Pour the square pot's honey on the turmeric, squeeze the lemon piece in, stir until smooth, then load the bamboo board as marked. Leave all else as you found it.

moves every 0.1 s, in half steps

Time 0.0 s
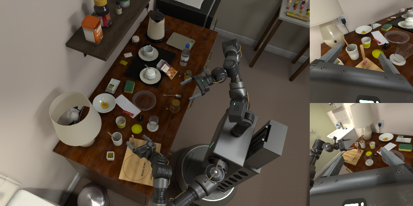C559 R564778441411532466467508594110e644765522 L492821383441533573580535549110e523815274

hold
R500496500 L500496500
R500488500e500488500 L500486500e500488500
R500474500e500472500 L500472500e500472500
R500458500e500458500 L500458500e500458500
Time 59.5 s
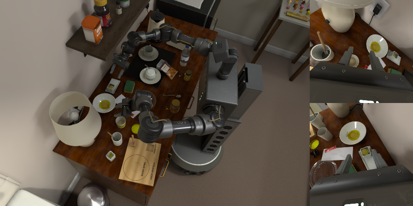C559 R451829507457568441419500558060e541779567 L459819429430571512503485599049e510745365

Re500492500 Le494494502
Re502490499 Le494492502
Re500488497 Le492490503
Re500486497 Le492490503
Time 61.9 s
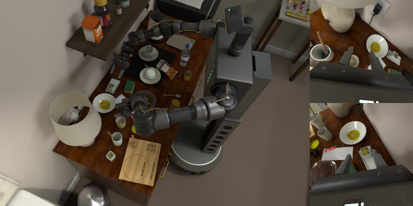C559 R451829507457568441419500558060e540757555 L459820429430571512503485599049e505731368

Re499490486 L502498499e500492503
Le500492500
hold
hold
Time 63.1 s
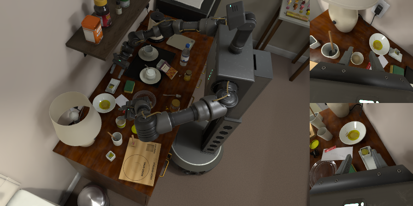C559 R451829507457568441419500558060e540755553 L466817422429569513506488599049e507729360

L566476432495508509500e538504408
L559480439496508508500e543510409
L553486447495506506500e545516417
L545488453496506505500e549518422
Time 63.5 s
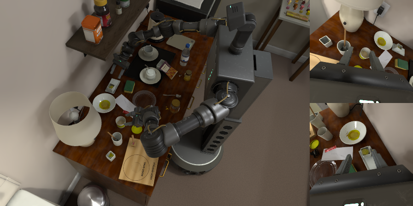C559 R451829507457568441419500558060e540756553 L477813410426566514512492599049e514731343

Re499496498 L543490457496504505500e556526419
L543494457498504504500e565534417
L544492459498504504500e575544420
L544496459498506504500e584558423
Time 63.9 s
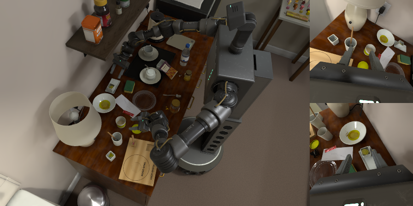C559 R451829507457568441419500558060e540755553 L486812402425564515514494599049e526736329

L543496457496506505500e584562433
L540500457496506505500e581568448
L539506455496504505500
L535518458496504505500
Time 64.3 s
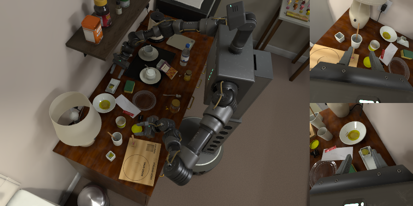C559 R451829507457568441419500558060e540755553 L494813394424563516517496598049e541748318

L532528463498504507500
L528540468498506507500
L522544473496504505500
L514542482496504505500
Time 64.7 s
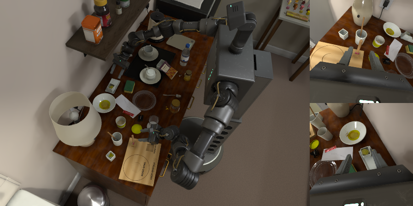C559 R451829507457568441419500558060e540755553 L499820388422561517520499598049e549755315

L510534490
L505520496
hold
hold
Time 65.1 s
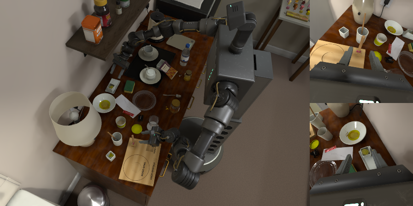C559 R451829507457568441419500558060e540755553 L500824387422560517521500598049e551758315

hold
L494504502
L485512504
L474520505
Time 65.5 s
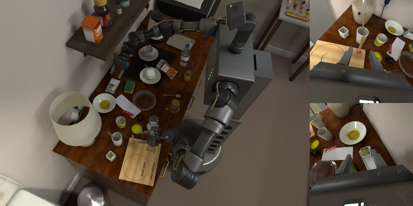C559 R451829507457568441419500558060e540755553 L498825387422560517521500598049e550758316

L466526508500500503500
L462528509
L462528509
L465524507e474496515
